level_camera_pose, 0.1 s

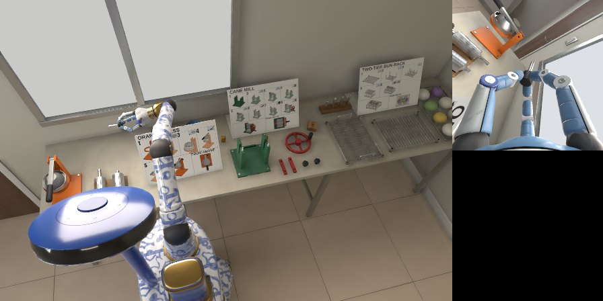R -508 1284 1037, -94 29 -19, -30 -41 86, 15, tips 0 -17 146, 12 7 146, -15 8 146. Base. Camera 1621, 0 83 57, 100 0 0
R373821509406529481470459586015t500500500i500500500m500500500 B500500500

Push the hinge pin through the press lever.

R373821509406529481470459586000t499522487i482487488m523481482 B494548500
